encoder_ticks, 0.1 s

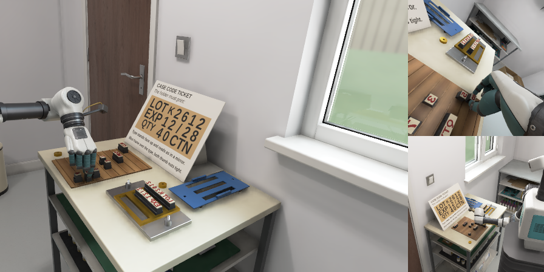R joints 5 15 79 -20 -96 108, 343 -450 37, 0 0 -100, -35 -94 0, 6, tips 15 32 124, 15 61 126, 7 43 74, -10 40 66, -21 39 60. Torso joints 461. Base. Camera -184 -1095 458, 85 42 -33, 48 -87 11
2104,2223,2944,1819,957,3273,6,15,32,124,15,61,126,7,43,74,-10,40,66,-21,39,60,461,0,0,2048

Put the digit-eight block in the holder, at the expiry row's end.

2105,2223,2940,1818,962,3274,0,16,41,121,17,52,122,7,43,72,-10,40,64,-21,39,58,461,0,0,2048
